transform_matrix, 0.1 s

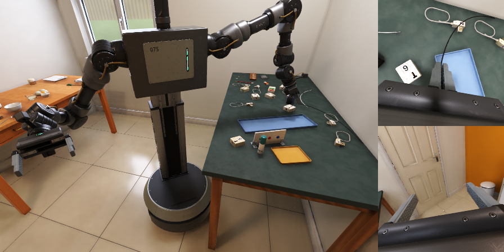R 454 -440 258, 94 34 -7, 34 -94 3, 110. L 198 763 103, 36 46 -81, 80 -60 1, 4. Base. Camera 914 -172 588, -80 25 -55, 32 95 -3
right matrix: 0.054 0.338 0.939 0.454 0.055 -0.940 0.336 -0.440 0.997 0.033 -0.070 0.258; gripper: 0.110
left matrix: 0.489 0.796 0.357 0.198 0.650 -0.605 0.461 0.763 0.582 0.007 -0.813 0.103; gripper: 0.004
base: 0.000 0.000 0.000

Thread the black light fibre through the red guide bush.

right matrix: 0.055 0.339 0.939 0.454 0.055 -0.940 0.336 -0.440 0.997 0.033 -0.070 0.258
left matrix: 0.383 0.885 0.264 0.170 0.735 -0.465 0.494 0.726 0.560 0.005 -0.829 0.107; gripper: 0.006
